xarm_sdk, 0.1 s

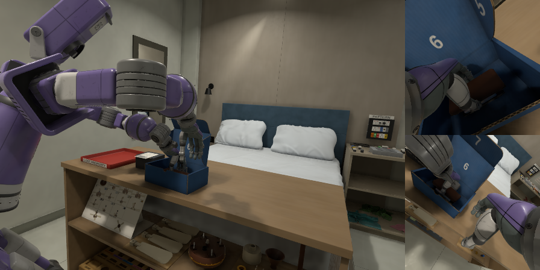R 452 -295 981, -8 -3 -100, 94 34 -8, 68, tips 15 5 125, 21 88 125, 4 88 125, -12 89 122. L 561 -111 848, 0 0 -100, -98 -18 0, 51, tips 13 -12 124, 21 -78 125, 4 -78 125, -13 -79 122. Base. Camera -109 -898 1192, 72 68 -15, 69 -72 6
right.set_servo_cartesian([451.8, -294.9, 981.5, -175.2, -0.1, 110.1])
right.set_gripper_position(602)
right.move_thumb(15.2, 5.2, 124.6)
right.move_index(21.2, 88.0, 125.2)
right.move_middle(4.3, 88.3, 125.5)
right.move_ring(-12.5, 89.0, 121.6)
left.set_servo_cartesian([561.1, -111.3, 847.6, 179.8, -0.2, -79.8])
left.set_gripper_position(452)
left.move_thumb(13.4, -12.1, 124.5)
left.move_index(21.1, -77.8, 125.4)
left.move_middle(3.6, -78.5, 125.4)
left.move_ring(-12.8, -78.9, 121.6)
base.move(0.0, 0.0, 0.0)

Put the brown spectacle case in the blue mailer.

right.set_servo_cartesian([452.7, -294.2, 983.1, -175.3, -0.1, 110.1])
right.set_gripper_position(605)
right.move_thumb(15.4, 5.2, 124.9)
right.move_index(21.4, 88.2, 125.5)
right.move_middle(4.3, 88.5, 125.5)
right.move_ring(-12.2, 89.0, 121.1)
left.set_servo_cartesian([561.1, -111.3, 850.1, 179.8, -0.1, -79.8])
left.set_gripper_position(440)
left.move_thumb(12.9, -11.5, 124.5)
left.move_middle(3.6, -78.6, 125.3)
left.move_ring(-12.8, -79.4, 122.1)
base.move(0.0, -0.1, 0.0)
